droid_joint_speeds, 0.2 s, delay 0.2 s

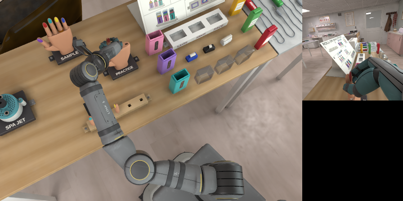R joints -46 86 -109 63 48 70 115, 651 -50 217, 70 -33 -63, -41 -91 2, 12, tips 13 25 104, 18 49 105, 3 50 105. Torso joints 494. Base. Camera 177 239 1061, 24 -27 -93, -69 -73 3

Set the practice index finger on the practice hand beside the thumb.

[-0.03, 0.03, 0.02, 0.03, 0.00, -0.02, 0.02, 1.00, 0.000, 0.000, 0.000, 0.000, 0.000, 0.000, 0.000, 0.000, 0.000, 0.000, 0.000, 0.000, 0.00]
